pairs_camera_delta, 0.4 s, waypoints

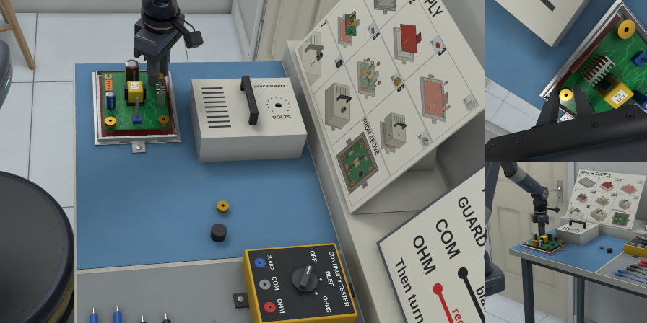R -164 -169 1263, -13 66 74, -41 65 -65, 27. Base. Camera 886, 13 -65 -74

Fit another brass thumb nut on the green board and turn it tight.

position x=+0 y=+0 z=+1 rotation rx=+2.2 ry=-12.0 rz=-13.3 grip=-27 | base forward=+0 left=+1 turn_left=+0.0
